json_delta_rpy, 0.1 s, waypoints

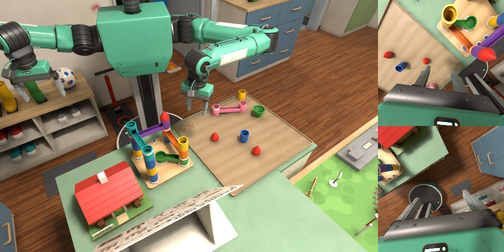R 451 -352 1071, 0 0 -100, 0 -100 0, 110. L 538 179 965, 0 0 -100, -62 -78 0, 54. Base. Camera 1192 1 1561, -68 15 -71, 23 97 -1

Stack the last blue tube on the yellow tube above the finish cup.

{"right": {"position": {"x": 0.2, "y": -0.2, "z": 0.2}, "rotation": {"roll": -0.1, "pitch": -0.1, "yaw": 0.0}}, "left": {"position": {"x": 20.6, "y": 87.6, "z": -40.0}, "rotation": {"roll": 0.0, "pitch": 0.1, "yaw": 4.5}}, "base": {"forward": -0.2, "left": -0.4, "turn_left": 0.0}}
